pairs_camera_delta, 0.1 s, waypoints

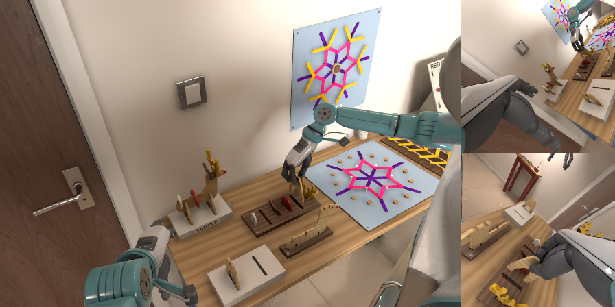R 207 82 1038, 7 80 60, -88 33 -34, 1, tips 15 39 124, 20 54 125, 4 55 125. L -125 212 644, 5 62 79, 8 78 -62, 96, tips 15 12 123, 21 -106 124, 4 -106 125. Base. Camera 833, -7 -80 -60

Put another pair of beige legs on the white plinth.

R: position x=-16 y=+0 z=-26 rotation rx=-0.2 ry=+0.0 rz=-0.1 grip=-1 thumb thumb_x=+1 thumb_y=+14 thumb_z=-5 index index_x=+0 index_y=-9 index_z=-3 middle middle_x=+0 middle_y=-2 middle_z=-1 | L: position x=+0 y=-1 z=+0 rotation rx=+0.0 ry=+0.1 rz=+0.2 | base forward=+0 left=+0 turn_left=+0.0
